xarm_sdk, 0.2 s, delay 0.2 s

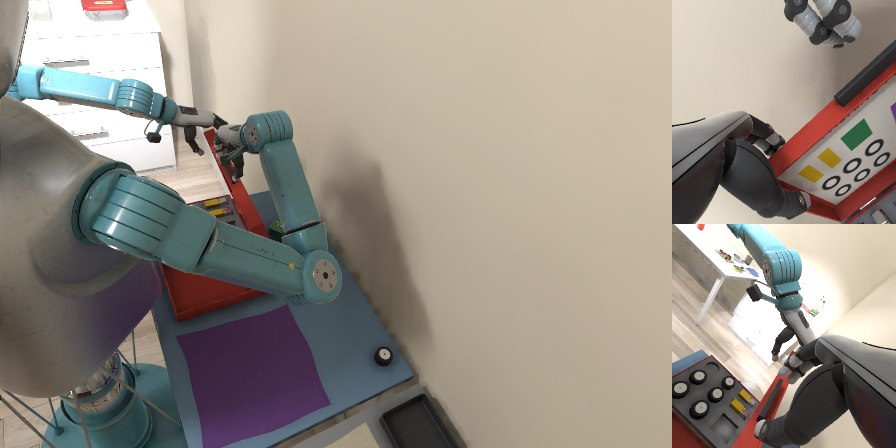R 394 -164 340, 6 15 -99, 58 80 15, 60, tips 15 9 124, 21 84 125, 4 85 125. L 514 -45 267, 24 -21 -95, -71 63 -31, 50, tips 15 -14 124, 21 -79 125, 4 -80 125. Base. Camera -271 -560 986, 68 13 -72, 34 -93 16
right.set_servo_cartesian([393.9, -163.6, 340.0, 171.2, -2.1, 144.7])
right.set_gripper_position(533)
right.move_thumb(15.0, 9.2, 123.9)
right.move_index(21.1, 83.9, 125.2)
right.move_middle(3.8, 84.8, 125.0)
left.set_servo_cartesian([513.6, -45.2, 266.6, -161.7, 0.2, -131.9])
left.set_gripper_position(446)
left.move_thumb(14.6, -14.0, 124.5)
left.move_index(21.1, -79.2, 125.4)
left.move_middle(4.1, -79.5, 125.2)
base.move(0.0, 0.0, 0.0)

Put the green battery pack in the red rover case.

right.set_servo_cartesian([429.7, -184.9, 309.1, 171.1, 1.8, 148.1])
right.move_thumb(14.8, 9.3, 123.9)
right.move_index(21.1, 84.1, 125.2)
right.move_middle(3.9, 84.8, 124.9)
left.set_servo_cartesian([479.3, -14.2, 249.9, -162.0, 0.1, -132.0])
left.set_gripper_position(443)
left.move_thumb(15.6, -14.3, 124.5)
left.move_index(21.0, -78.7, 125.5)
left.move_middle(4.2, -79.3, 125.1)
base.move(0.1, 0.1, 0.0)
